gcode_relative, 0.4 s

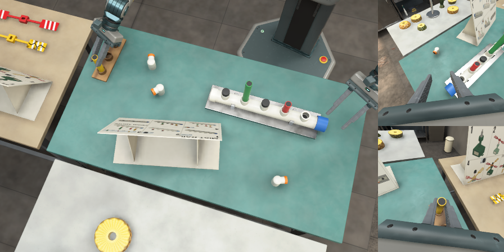R 800 -616 104, 65 -17 -74, -26 -97 0, 23. L 604 314 212, 58 -20 -79, -33 -94 0, 59. Base. Camera 1235 141 1476, -26 -20 -94, -51 86 -4

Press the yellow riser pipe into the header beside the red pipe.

T1 G91 G1 X-6.8 Y2.0 Z47.0 A0.0 B0.0 C0.0 S0.1
